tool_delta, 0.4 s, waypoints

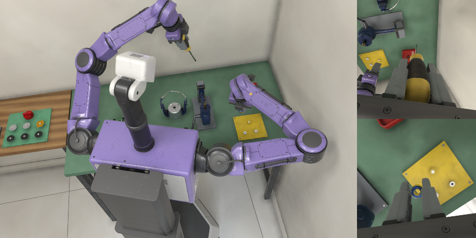R 165 1167 859, 9 97 22, 93 0 -36, 20. L -62 883 983, 25 94 24, 17 -29 94, 30. Base. Camera 1281, -8 82 57, 100 9 0

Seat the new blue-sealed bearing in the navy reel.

R482411428506500479480 L500500500500500500471 B500500500
